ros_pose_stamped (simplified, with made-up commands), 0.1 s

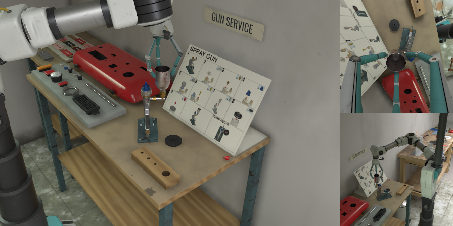R 592 -131 235, -1 0 -100, -59 81 0, 66, tips 0 -40 199, 34 20 199, -34 20 199. Base. Camera -129 -1076 814, 53 65 -54, 78 -63 0
pose: {position: {x: 0.5922, y: -0.1311, z: 0.2355}, orientation: {x: 0.308, y: -0.952, z: 0.000, w: 0.003}}
gripper: {position: 0.0660}
thumb: {thumb_x: 0.0000, thumb_y: -0.0397, thumb_z: 0.1993}
index: {index_x: 0.0340, index_y: 0.0196, index_z: 0.1991}
middle: {middle_x: -0.0338, middle_y: 0.0201, middle_z: 0.1992}
base: {forward: 0.0000, left: 0.0000, turn_left: 0.000}

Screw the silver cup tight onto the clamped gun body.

pose: {position: {x: 0.5921, y: -0.1318, z: 0.2353}, orientation: {x: 0.308, y: -0.951, z: 0.000, w: 0.003}}
gripper: {position: 0.0643}
thumb: {thumb_x: 0.0000, thumb_y: -0.0373, thumb_z: 0.1993}
index: {index_x: 0.0321, index_y: 0.0182, index_z: 0.1992}
middle: {middle_x: -0.0319, middle_y: 0.0187, middle_z: 0.1992}
